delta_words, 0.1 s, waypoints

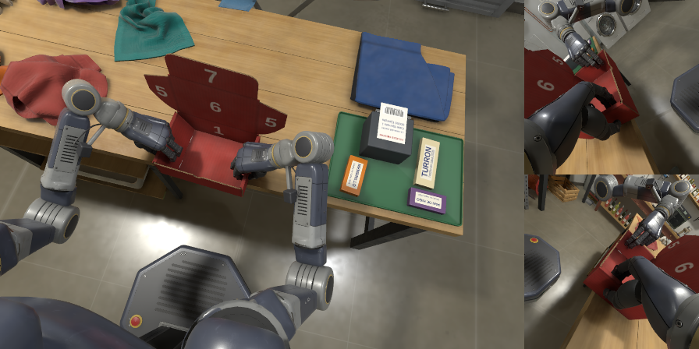R -2 782 266, -10 99 2, -99 -11 13, 3, tips 18 39 123, 24 58 124, 6 56 123, -10 44 55, -22 42 51. L -225 777 320, 9 100 -2, -97 9 23, 30, tips 16 -27 123, 24 -72 125, 7 -73 125, -10 -41 63, -22 -39 57. Base. Camera 1610, 4 95 32, 100 -5 0

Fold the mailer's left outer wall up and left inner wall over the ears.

R left 2 down 13 near 2 tipnear 1 close 3t502533482i497485494m499487493r500499501l501499501 L down 1 away 1 tipaway 0 close 6t500499500i500504499m500504499r500500500l500500500 B500500500
